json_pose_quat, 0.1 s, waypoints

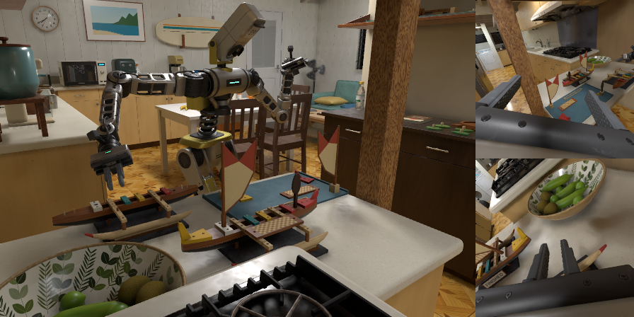R 248 -776 928, 74 -47 -48, -63 -73 -26, 21. L 310 238 1211, 57 -82 -7, -77 -50 -38, 110. Base. Camera 1042 -1322 1276, -54 79 -29, 82 57 0
{"right": {"position": [0.248, -0.776, 0.928], "rotation": [0.067, 0.779, -0.363, 0.506], "gripper": 0.021}, "left": {"position": [0.310, 0.238, 1.211], "rotation": [0.192, 0.568, -0.460, 0.654], "gripper": 0.110}, "base": [0.000, 0.000, 0.000]}

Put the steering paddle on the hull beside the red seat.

{"right": {"position": [0.330, -0.741, 0.929], "rotation": [0.016, 0.705, -0.510, 0.492]}, "left": {"position": [0.311, 0.238, 1.211]}}
